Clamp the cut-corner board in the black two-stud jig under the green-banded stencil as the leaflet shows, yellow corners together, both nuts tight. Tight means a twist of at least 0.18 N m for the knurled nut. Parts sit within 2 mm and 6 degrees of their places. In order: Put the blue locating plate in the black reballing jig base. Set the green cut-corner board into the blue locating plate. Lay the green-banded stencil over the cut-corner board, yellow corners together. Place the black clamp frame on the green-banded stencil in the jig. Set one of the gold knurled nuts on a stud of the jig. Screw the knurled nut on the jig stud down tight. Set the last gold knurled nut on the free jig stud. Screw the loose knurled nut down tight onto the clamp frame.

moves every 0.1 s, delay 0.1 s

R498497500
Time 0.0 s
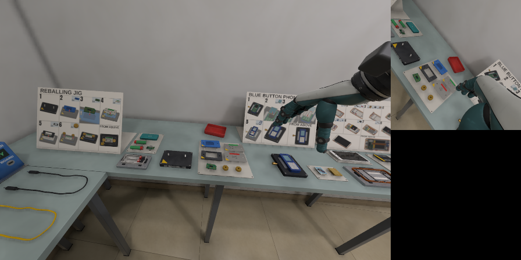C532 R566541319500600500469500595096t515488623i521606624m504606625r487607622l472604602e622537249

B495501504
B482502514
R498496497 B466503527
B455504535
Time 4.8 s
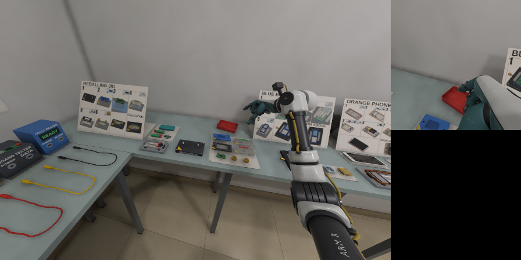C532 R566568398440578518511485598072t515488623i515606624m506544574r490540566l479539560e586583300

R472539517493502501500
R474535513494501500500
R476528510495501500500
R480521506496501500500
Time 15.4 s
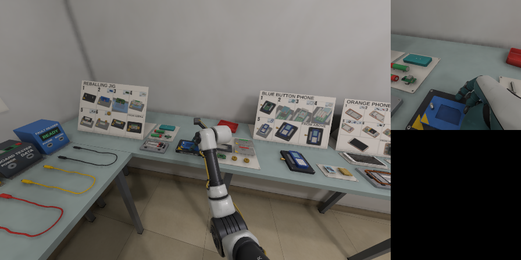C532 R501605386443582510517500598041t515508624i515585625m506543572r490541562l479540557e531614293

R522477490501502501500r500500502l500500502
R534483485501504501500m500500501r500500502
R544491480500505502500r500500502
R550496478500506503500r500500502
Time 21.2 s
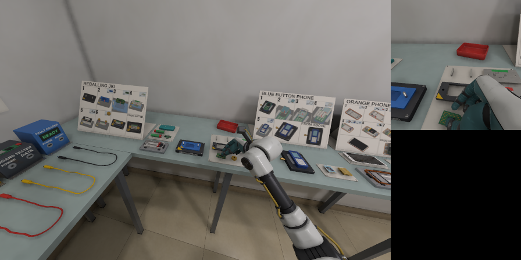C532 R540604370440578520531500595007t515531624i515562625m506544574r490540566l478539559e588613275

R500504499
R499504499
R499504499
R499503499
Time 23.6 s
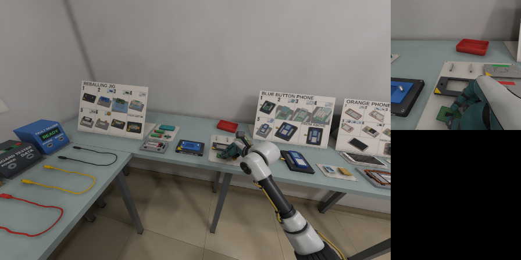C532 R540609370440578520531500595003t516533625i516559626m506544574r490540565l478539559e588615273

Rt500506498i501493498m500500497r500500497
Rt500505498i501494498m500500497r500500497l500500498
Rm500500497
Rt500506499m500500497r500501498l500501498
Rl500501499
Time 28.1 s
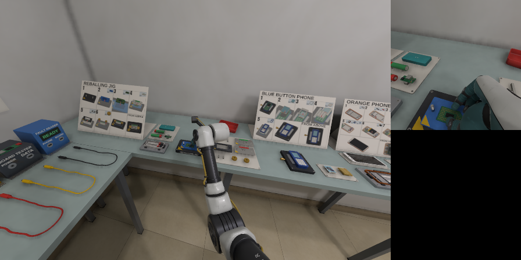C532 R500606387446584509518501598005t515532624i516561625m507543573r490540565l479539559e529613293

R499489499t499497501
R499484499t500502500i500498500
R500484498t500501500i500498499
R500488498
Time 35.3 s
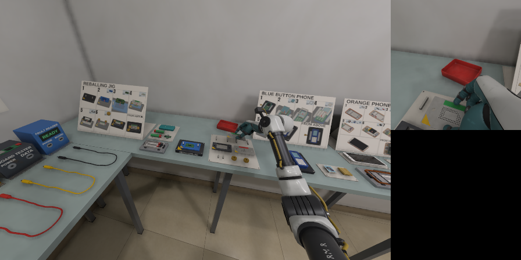C532 R559596398439578510516500599024t515519625i515573626m507544567r490541559l479540554e582595296

R442498487499500498500t501509498i501491498m500500499r500501499l500501499
R442498487499500497500t501510498m500500498r500501498
R442498488i501490498m500500497l500501498
R442498488500500497500m500501498r499501498
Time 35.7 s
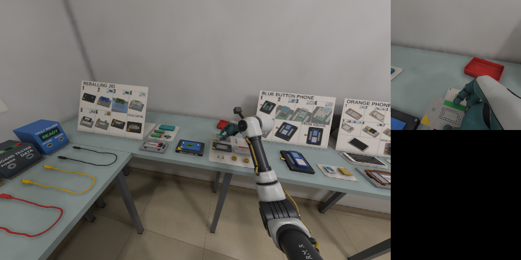C532 R535596393442581510517500599024t515519624i515573626m507544565r490542558l478541553e563605298

R442498488m500501498l500500498
R443498488500500498500t501508499i501493499m500501500l500500499
R446498488500500498500t501506499i501495499m500499502r500500501l500500501
R452499489t500506499m500499503r500499502l501499502
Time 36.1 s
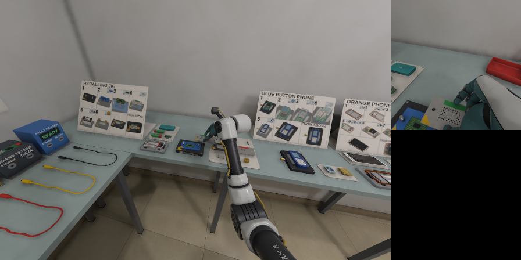C532 R516596389444582510517500599025t515519624i515573626m507545564r490543557l478541551e547609298

R460501491m500499503r500499503l501499503
R470505493
R482508495
R491508497
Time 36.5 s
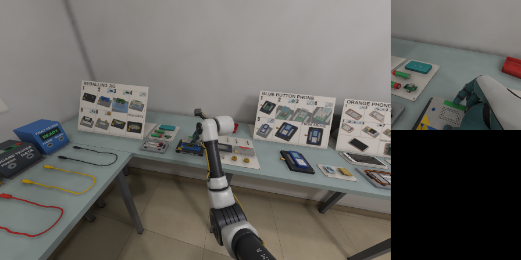C532 R501598386445583510517499599024t515519624i515574625m507544567r490542560l479540554e530610296

hold
hold
hold
R499498499499500499500
R499500500499501496500
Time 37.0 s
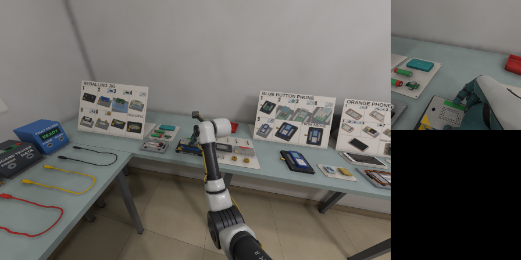C532 R500600386445583510517500599024t515519624i515574625m507544567r490542560l479540554e528611295

R498501500498502493500
R498503500499502494500
R498503499
R500504499
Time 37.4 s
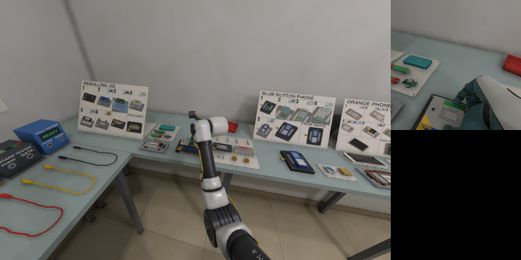C532 R500601386450586509519501598024t515519624i515574625m507544567r490542560l479540554e525609295

R500503499
R499503499
R499504498
R499504498
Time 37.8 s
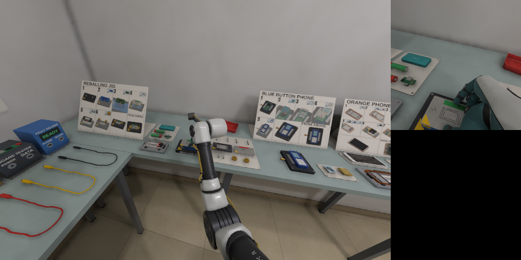C532 R500603387451587509519500598024t515519624i515574625m507544567r490542560l479540554e525610294

R500504499
R500503499
R499504499
hold
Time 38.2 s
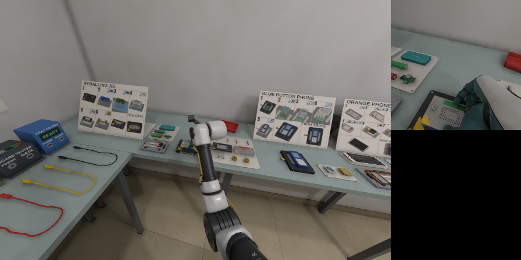C532 R500606386451587509519500598024t515519624i515574625m507544567r490542560l479540554e525612293

hold
hold
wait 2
R500500499
hold
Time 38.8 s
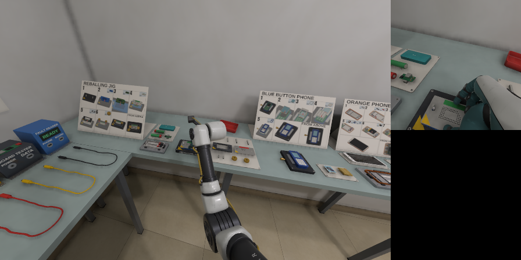C532 R500606387451587509519500598024t515520624i515574625m507544567r490542560l479540554e525612293

hold
Rt500504500i500496500m500500502r500499501l500500501
R499499499t500497500i500503500m500500504r500500502l500500502
Rt500489500i500511500m500500506r500501503
Rt500487500i500513500m499500505r500501503l500500502
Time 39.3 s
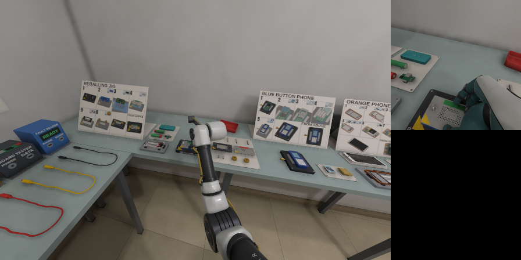C532 R500606387451587509519500598026t516519624i515575626m507544570r490541561l478540556e525612293

Rr500500502
Rr500500502l500500502
Rm500500501r500499501
Rr500499501
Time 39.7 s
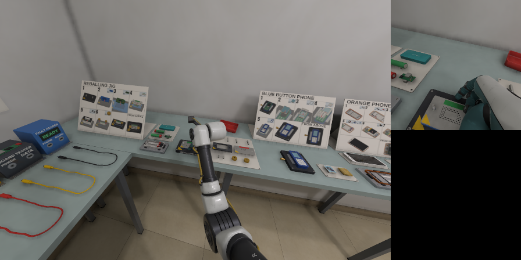C532 R500606387451587509519500598044t516507624i515587626m506544574r490542564l478540558e525612293

R500494499r500499501l501499501
R500488499
R505480499r500499501
R513475499
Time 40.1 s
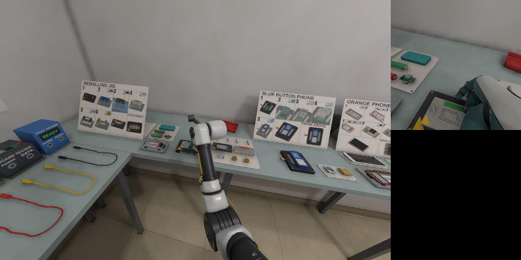C532 R500604387451587509519500598044t516506624i515587626m506544574r490541565l479539559e525611294

R526477499
R539485500500500502500
R551493500501500503500
R558499500502500504500
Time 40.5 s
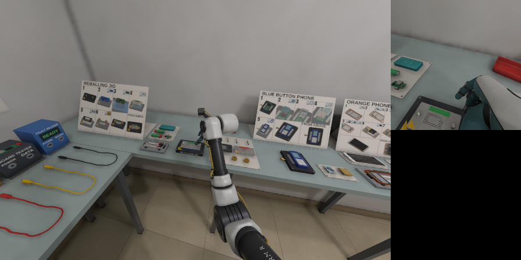C532 R512597387450586509519500598044t516506624i515587626m506544574r490540566l479539559e533609298

R558500499502501504500
R556501499501501504500
R549503499501500503500
R540508500501500502500
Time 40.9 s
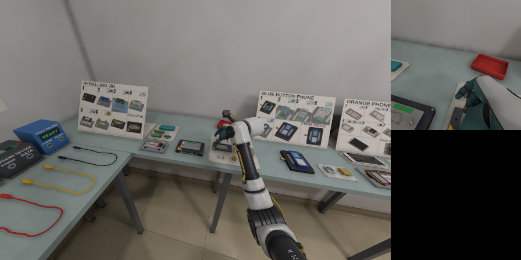C532 R533598387445583512520500598044t516506624i515587626m506544574r490540566l479539559e559610295

R528512500
R515514499500500501500
R505511499
hold
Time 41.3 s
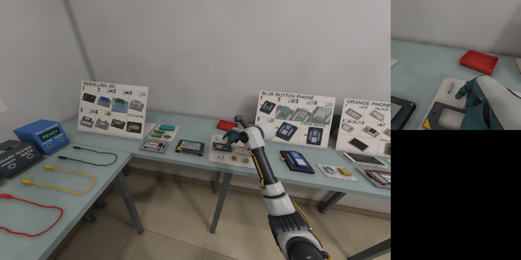C532 R543603387444582512520499598044t516506624i515587626m506544574r490540566l479539559e574609291

hold
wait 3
R499500498
R499502498
R500504498
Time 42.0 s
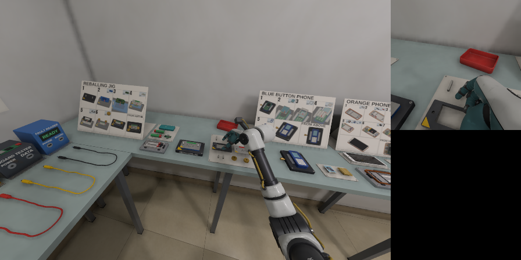C532 R543605387444582512520499598044t516506624i515587626m506544574r490540566l479539559e575609290

R500504498501501500500
R500504498
R499504498
R499503499
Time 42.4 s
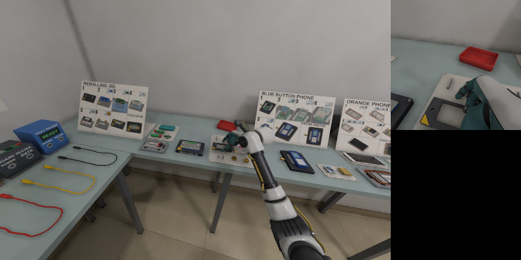C532 R543607387444582513521499598044t516506624i515587626m506544574r490540566l479539559e575611288

R499504499
R500504499
R500504499
R500503499
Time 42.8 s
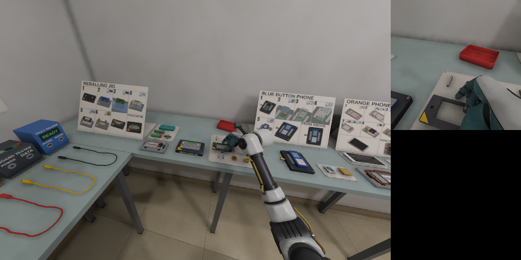C532 R543609387444582513521499598044t516506624i515587626m506544574r490540566l479539559e575611287

R499501499
hold
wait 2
Rt500510500i500490500
Rt500505500i500496500m500500499
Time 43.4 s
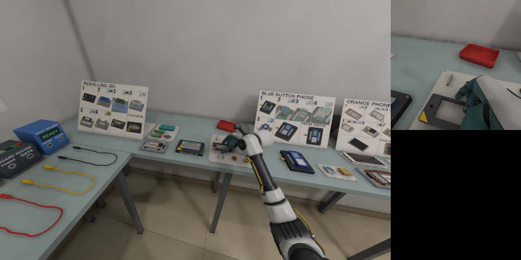C532 R543610387444582513521499598044t516507624i515587626m506544574r490540566l479539559e575612287

Rm501500500
Rt499503500i500496500
Rt500511499i501488499m500500498r500500498l500500498
Rt501518498i502481497m500500497r500500497
Rt502520497i502481497m500500497r500500497l501500497
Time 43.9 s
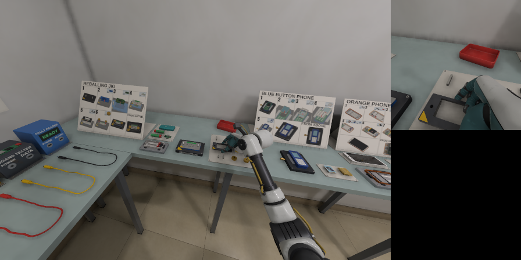C532 R543610387444582513521499598035t515512624i515581626m506544573r490540565l479539558e575612287

Rt502522496i502479496m500500497r500500497
Rm500500497r500500497l501501498
Rt501521497m500500497r500500497l500500498
Rm500500497r500500497l500500498
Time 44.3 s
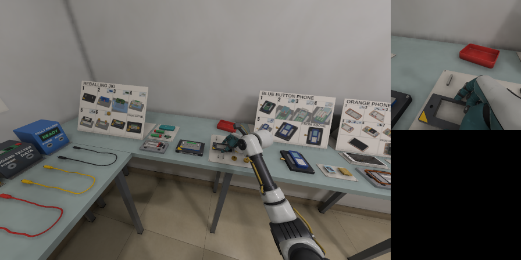C532 R543610387444582513521499598034t515513624i516580625m507544569r490540561l479540555e575612287

hold
Rt502522497m500500497r500501497l500501498
hold
R500497498m500500497l500501498
hold
Rm500501498r500501499l500501499
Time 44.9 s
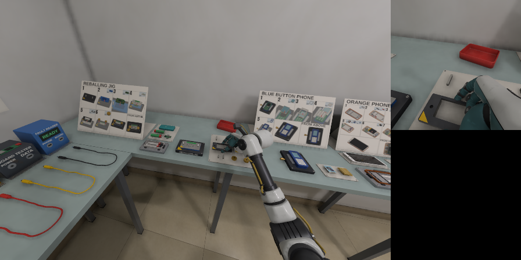C532 R543610387444582513521499598034t515513624i516580625m507544565r490541557l478541552e575612287

R499498499
hold
R499496499r499502499
R499489499
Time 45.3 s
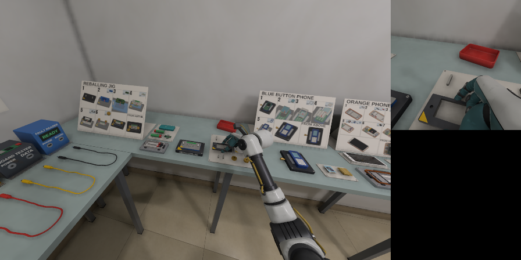C532 R543610387444582513521499598035t515513624i516580625m507545563r490542556l478542551e575612287

R498480499
R491471499
R481468498
R465474498500499500500
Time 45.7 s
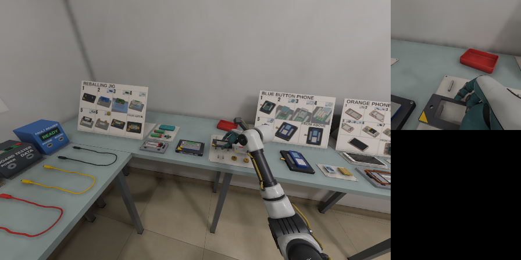C532 R542603387444582513521499598035t515513624i516580625m507545563r489543556l478542551e574610289

R453484497
R445492497
R444496497500499500500
R446498498500498500500
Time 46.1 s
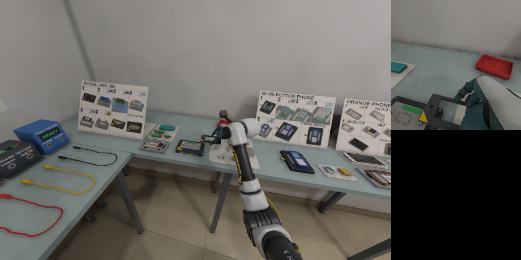C532 R524597387444582512520499598035t515513624i516580625m507545563r489543556l478542551e556611295

R451499498
R458501498
R465504497
R477507498
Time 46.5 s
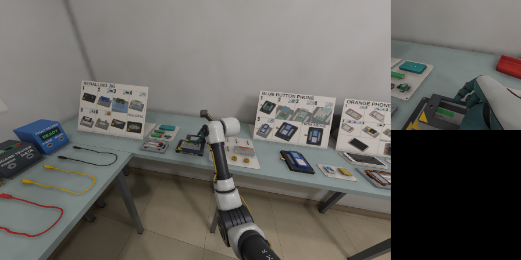C532 R506598386444582511518499598035t515513624i516580625m507545563r489543556l478542551e536611296

R488509498
R496506499
Rt503522497i501480497
R499498499
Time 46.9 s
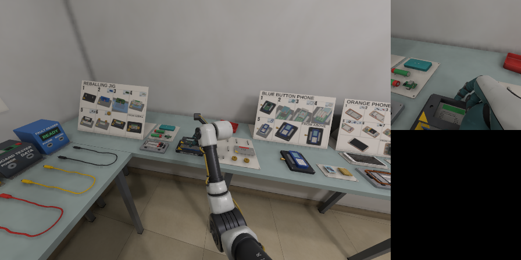C532 R501601386444582511518499598035t515513624i515580625m507545563r489543556l478542551e530613293

hold
hold
R499499498501499500500
R499501498501498501500
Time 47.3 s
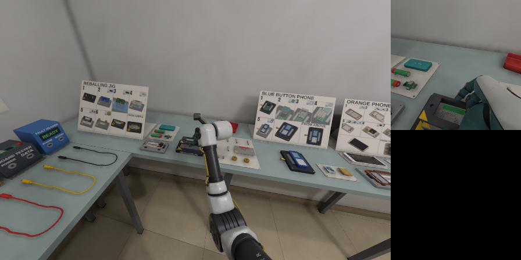C532 R501601386444582511518499598034t517513625i515580625m507545563r489543556l478542551e530613293

R499503499501498501500
R499503499
R499503499t500521497
R500503499
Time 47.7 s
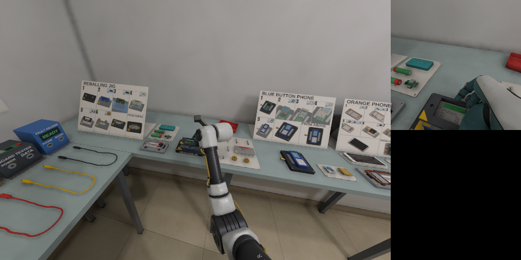C532 R501603386443581511516498599034t517513625i515580625m507545563r489543556l478542551e531614293

R500504499
R500504499
R499503498
R499502498
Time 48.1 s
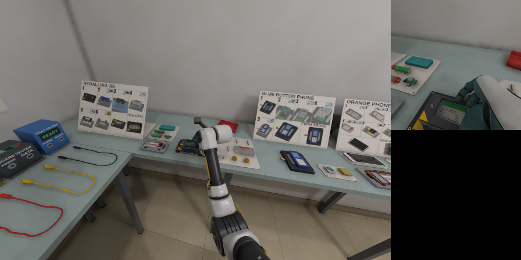C532 R501605386443581511516498599034t516513624i515580625m507545563r489543556l478542551e531615292

R499503499
R500503499
R500503499
hold
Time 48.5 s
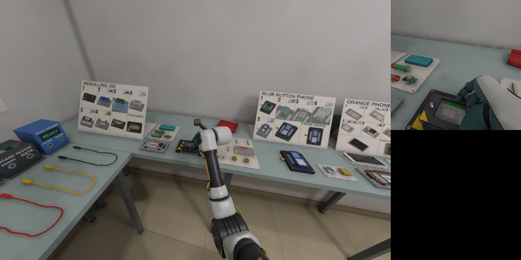C532 R501607386443581511516498599034t516513624i515580625m507545563r489543556l478542551e531616291

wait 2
Rt500516498i502484498
Rt500505500i501495500
Rt500499500i500501500
Rt500497500i500503500
Rt500495500i500504500
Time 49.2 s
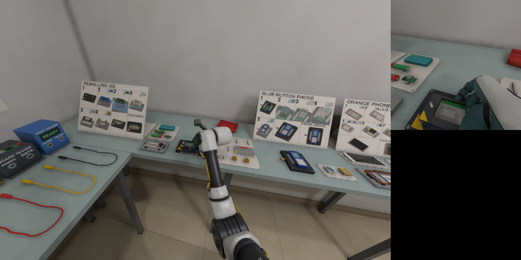C532 R501607386443581511516498599037t517512625i515582626m507545563r489543556l478542551e532616291

Ri500503500
hold
Rt499498500
R499497499
R499490499
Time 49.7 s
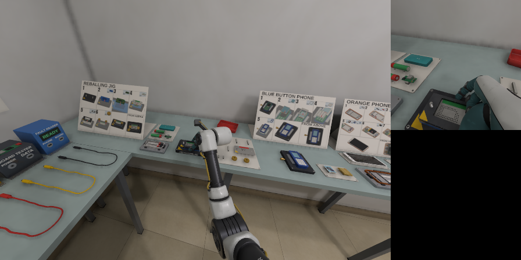C532 R501607386443581511516498599042t517508625i515585626m507545563r489543556l478542551e532616291

R499482499t499499500
R499477498501500500500t499500500m500499505r500499502l500500502
R499479498t499501500m500498507r500498506l500499504
R499486498m500498508r500499504l500499503
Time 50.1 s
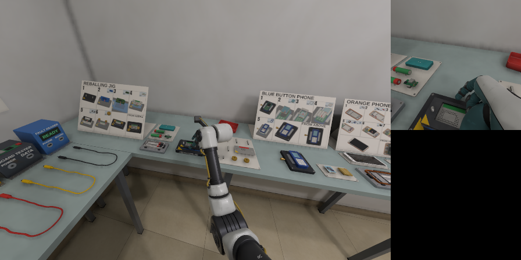C532 R501603386443581511516498599043t516507625i515585626m507545564r490543556l478542551e531614293

Rm500500506r501497504l501498505
Rm500501504r501498504l501499503
R500498499
Rm500500502r500500502l500500502
